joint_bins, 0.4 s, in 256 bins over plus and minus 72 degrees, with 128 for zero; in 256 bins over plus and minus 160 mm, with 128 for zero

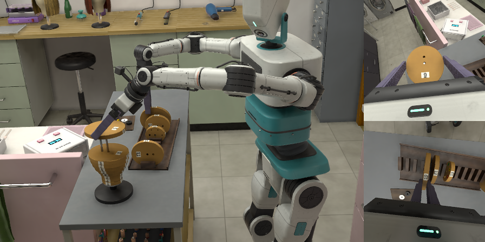R joints 77 59 -72 95 84 -97 -127, 481 -348 113, 0 0 -100, 33 95 0, 14. L joints 117 24 -116 77 -81 43 23, 687 67 270, 59 -32 -74, -51 -86 -4, 125. Torso joints 403. Base. Camera 725 1531 994, -18 -88 -45, -97 23 -6

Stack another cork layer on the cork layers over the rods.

128 128 128 128 128 128 128 0 125 130 121 133 122 116 135 223 128 128 128 128
